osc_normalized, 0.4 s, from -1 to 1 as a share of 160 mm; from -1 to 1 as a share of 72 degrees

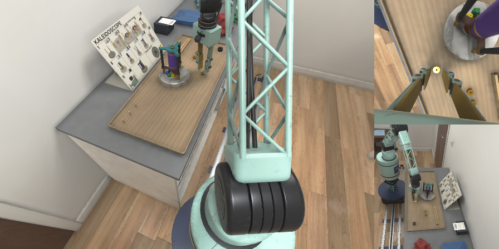R 674 -440 58, 0 0 -100, 100 9 0, 40. Base. Camera 37 166 718, 46 -35 -82, -61 -79 0

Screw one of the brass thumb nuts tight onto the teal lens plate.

[-0.005, 0.002, -0.140, 0.000, 0.000, 0.000, 0.55, 0.000, 0.000, 0.000]
